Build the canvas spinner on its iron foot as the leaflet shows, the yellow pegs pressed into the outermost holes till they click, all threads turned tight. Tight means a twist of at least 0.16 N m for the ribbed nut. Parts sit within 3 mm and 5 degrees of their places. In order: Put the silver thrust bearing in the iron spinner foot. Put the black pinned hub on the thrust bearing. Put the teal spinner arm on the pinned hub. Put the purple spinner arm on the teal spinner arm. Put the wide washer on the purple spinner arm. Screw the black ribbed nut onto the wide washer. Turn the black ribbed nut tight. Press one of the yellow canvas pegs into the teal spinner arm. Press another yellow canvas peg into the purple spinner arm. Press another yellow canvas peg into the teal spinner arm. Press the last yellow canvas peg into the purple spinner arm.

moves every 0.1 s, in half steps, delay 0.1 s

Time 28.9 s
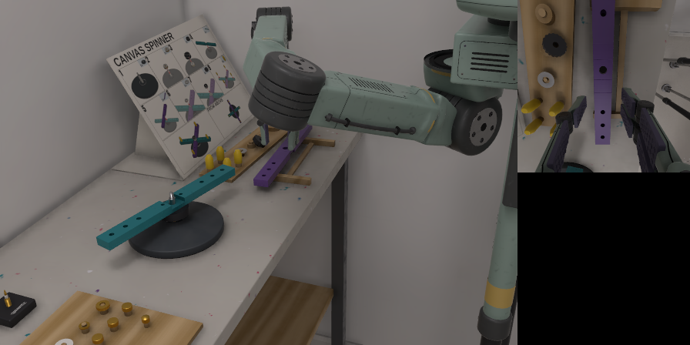C527 R505632549500600499593500464052e507575459

R497522501
R497544501502500501489
R500550500
R501540498500500500475
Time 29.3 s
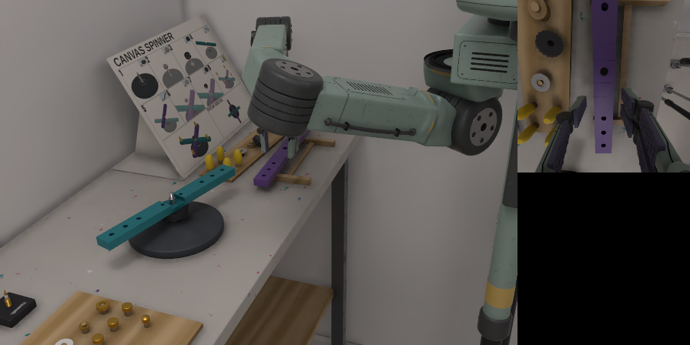C527 R504638549500600500593500464049e506577459

R500522500
hold
R500500500
hold
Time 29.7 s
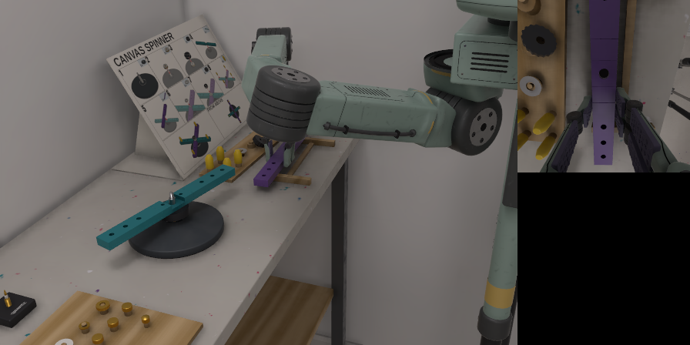C527 R505642549500600500593500464032e506579459

R500500500500500500493
R500498500500500500490
R500490500
R500476500
